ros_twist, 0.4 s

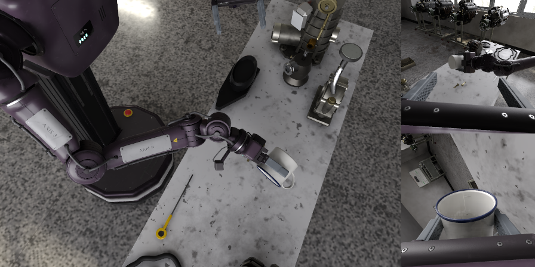R 707 -39 905, 92 -3 -40, -35 40 -85, 80. L 461 210 1114, 54 -78 -33, -83 -56 -3, 110. Camera 641 -412 1747, -19 40 -90, 90 44 1

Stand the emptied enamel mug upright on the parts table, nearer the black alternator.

right_twist: {linear: {x: 0.058, y: -0.125, z: 0.009}, angular: {x: -1.32, y: 0.09, z: 0.58}}
right_gripper: {position: 0.060}
left_twist: {linear: {x: 0.000, y: 0.000, z: 0.000}, angular: {x: 0.00, y: 0.00, z: 0.00}}
left_gripper: {position: 0.110}
